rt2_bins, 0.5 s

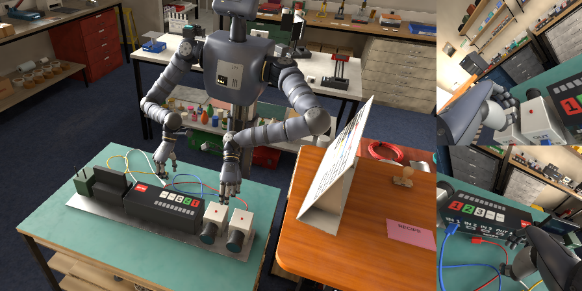R 498 -81 108, -2 21 -98, 98 -18 -6, 38, tips 15 20 124, 24 73 125, 6 73 126, -10 40 66, -21 39 59. L 566 206 160, 31 13 -94, -87 -36 -34, 16, tips 15 -32 124, 24 -62 125, 6 -63 125, -10 -40 66, -21 -39 60. Base. Camera 1264 497 979, -72 -34 -60, -45 89 4

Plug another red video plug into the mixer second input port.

0 125 150 103 87 123 188 155 128 128 128 128 128 128 128 128 128 128 128 128 128 128 128 128 128 128 128 128 128 213 128 128 128 128 128 128 128 128 128 128 128 128 128 128 128 128 128 128
